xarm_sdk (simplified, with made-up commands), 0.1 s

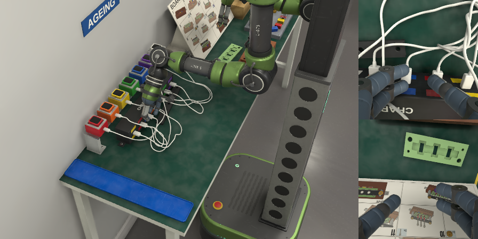R 336 -288 157, 8 1 -100, -15 99 0, 46, tips 0 -32 146, 12 31 147, -12 31 147. L 400 291 71, 10 0 -100, 0 100 1, 24, tips 0 21 145, 12 -20 147, -12 -20 147. Base. Camera -214 1330 1292, 30 -63 -72, -90 -43 0
right.set_servo_cartesian([335.7, -288.5, 157.4, 179.9, 4.4, -171.7])
right.set_gripper_position(309)
right.move_thumb(0.0, -31.9, 146.0)
right.move_index(11.5, 31.2, 146.9)
right.move_middle(-11.5, 30.9, 146.6)
left.set_servo_cartesian([399.6, 290.9, 70.7, 179.7, 5.6, 179.9])
left.set_gripper_position(161)
left.move_thumb(0.0, 21.0, 145.4)
left.move_index(11.5, -20.1, 147.0)
left.move_middle(-11.5, -19.8, 146.9)
base.move(0.0, 0.0, 0.0)

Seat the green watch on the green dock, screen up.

right.set_servo_cartesian([335.4, -288.5, 157.4, 179.9, 4.4, -171.6])
right.set_gripper_position(307)
right.move_thumb(0.0, -31.7, 146.0)
right.move_index(11.5, 31.0, 146.9)
right.move_middle(-11.5, 30.2, 146.5)
left.set_servo_cartesian([400.6, 275.3, 60.3, 179.8, 5.7, 179.9])
left.set_gripper_position(163)
left.move_thumb(0.0, 21.5, 145.9)
left.move_index(11.5, -20.0, 147.1)
left.move_middle(-11.5, -19.7, 147.0)
base.move(0.2, -0.1, 0.0)
